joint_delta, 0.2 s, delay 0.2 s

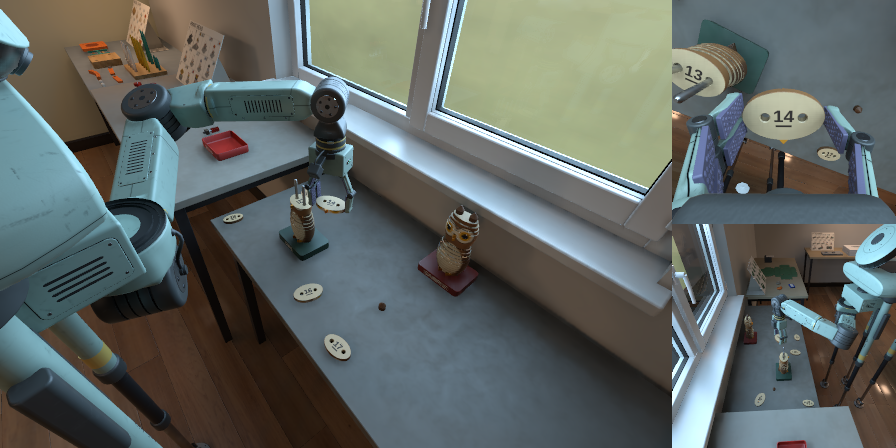R joints -61 107 76 114 69 94 108, 651 5 209, 1 0 -100, 28 -96 0, 78. Torso joints 607. Base. Camera 186 -438 697, 55 51 -66, 68 -73 1

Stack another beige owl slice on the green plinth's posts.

R410483447449499576865492 B500500500
